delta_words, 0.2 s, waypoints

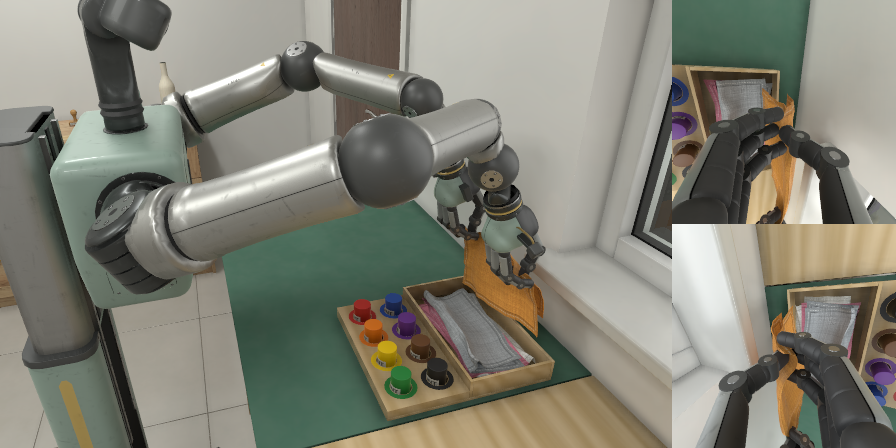R 321 514 782, 36 93 11, -89 37 -25, 0, tips 0 -3 142, 23 2 144, 0 14 148, -23 2 144. L 269 515 961, 36 93 11, 89 -38 25, 0, tips 0 3 142, 23 -10 143, 0 -13 148, -23 -2 144. Base. Camera 721, -1 46 89, 100 2 0

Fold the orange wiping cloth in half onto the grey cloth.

R left 1 up 1 away 2 tipaway 0 open 1t500510495i500500500m500486495r500499500 L left 1 away 2 tipaway 0t500490495i500500500m500514495r500502499 B500499500
